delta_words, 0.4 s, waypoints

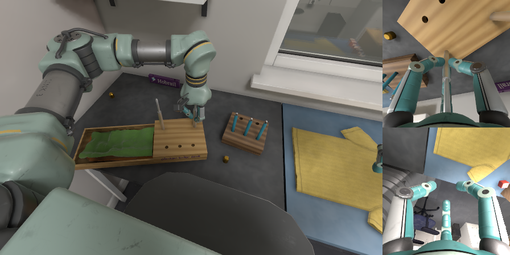R 397 309 128, 0 100 0, 87 0 -49, 44, tips 0 -30 147, 26 15 147, -26 15 147. L 14 451 406, 0 100 1, -100 0 9, 8, tips 0 13 146, 12 -5 145, -10 -4 145. Base. Head 19 52. Camera 559, 0 79 62, 100 0 0

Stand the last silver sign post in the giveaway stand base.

R away 2 tipaway 0 open 1t500500500i500500500m500500500 L left 1 up 17 away 1 tipaway 0 open 16t500510500i508494500m490494500 B500500500
